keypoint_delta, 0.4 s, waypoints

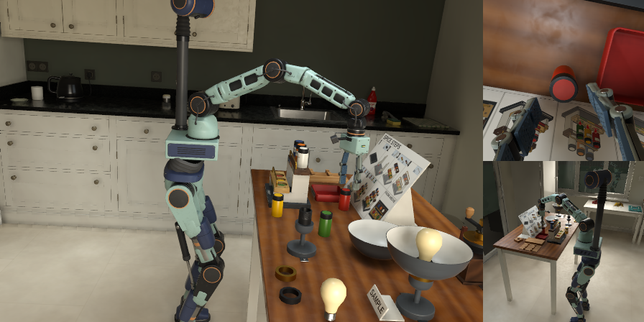R 440 512 1511, 1 100 0, -44 0 90, 64. Base. Camera 624, 2 29 96, 100 -6 0

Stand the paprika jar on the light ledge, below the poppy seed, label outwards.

R495531499505500503495500498 B500500500
